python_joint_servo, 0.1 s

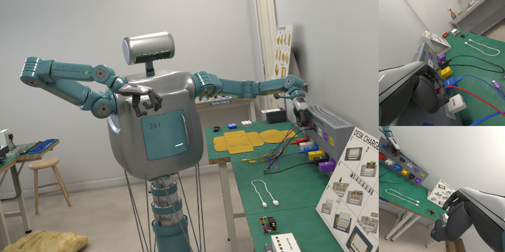R joints -9 126 35 131 111 -27 18, 424 -150 1171, 18 19 -97, 68 68 26, 18, tips 17 24 106, 17 70 108, 7 44 74. L joints -41 64 56 100 100 -62 -32, 371 541 960, 8 -11 -99, -95 29 -11, 0, tips 18 -39 106, 20 -53 108, 7 -45 63. Torso joints 299. Base. Camera 1900 -671 1424, -90 40 -20, 43 89 -15
right.servo_j([-0.151, 2.200, 0.605, 2.283, 1.940, -0.466, 0.309])
right.gripper.move(0.018)
right.move_thumb(0.017, 0.024, 0.106)
right.move_index(0.017, 0.070, 0.108)
right.move_middle(0.007, 0.044, 0.074)
left.servo_j([-0.718, 1.122, 0.985, 1.741, 1.751, -1.081, -0.566])
left.gripper.move(0.000)
left.move_thumb(0.018, -0.039, 0.106)
left.move_index(0.020, -0.053, 0.108)
left.move_middle(0.007, -0.045, 0.063)
torso.move(0.299)
base.move(0.000, 0.000, 0.000)

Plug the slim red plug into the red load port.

right.move_thumb(0.016, 0.024, 0.106)
left.servo_j([-0.709, 1.109, 0.982, 1.737, 1.760, -1.075, -0.586])
left.move_thumb(0.019, -0.044, 0.103)
left.move_index(0.021, -0.047, 0.104)
left.move_middle(0.007, -0.045, 0.062)
